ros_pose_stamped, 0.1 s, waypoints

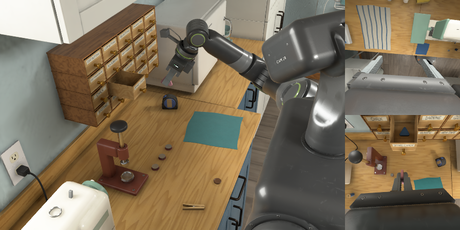R 550 -421 325, 51 5 -86, 10 -99 0, 6. L 470 641 528, 0 0 -100, 0 -100 0, 110. Camera 96 499 925, 35 -73 -59, -91 -40 -4
right_pose: {position: {x: 0.5498, y: -0.4209, z: 0.3252}, orientation: {x: -0.963, y: -0.050, z: -0.264, w: 0.013}}
right_gripper: {position: 0.0060}
left_pose: {position: {x: 0.4703, y: 0.6408, z: 0.5283}, orientation: {x: -1.000, y: 0.000, z: 0.000, w: 0.000}}
left_gripper: {position: 0.1100}

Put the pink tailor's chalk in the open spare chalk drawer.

right_pose: {position: {x: 0.6103, y: -0.4160, z: 0.3612}, orientation: {x: -0.953, y: -0.025, z: -0.301, w: 0.005}}
right_gripper: {position: 0.0000}
left_pose: {position: {x: 0.4703, y: 0.6411, z: 0.5281}, orientation: {x: -1.000, y: 0.000, z: -0.001, w: 0.000}}
